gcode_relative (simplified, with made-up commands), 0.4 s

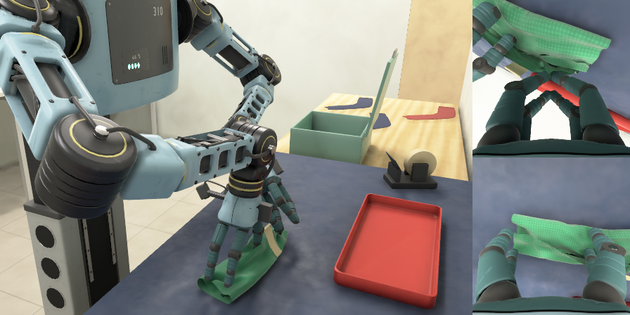R 347 -82 35, -8 -10 -99, 0 100 -10, 112, tips 19 -64 131, 19 64 131, -19 63 131, -19 -65 131. L 394 65 51, 67 -34 -66, 0 89 -45, 0, tips 19 6 129, 19 -7 131, -19 -5 132, -19 4 132. Base. Camera 623 -688 485, -39 85 -35, 91 42 1

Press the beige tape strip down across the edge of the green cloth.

T1 G91 G1 X-18.9 Y0.2 Z7.9
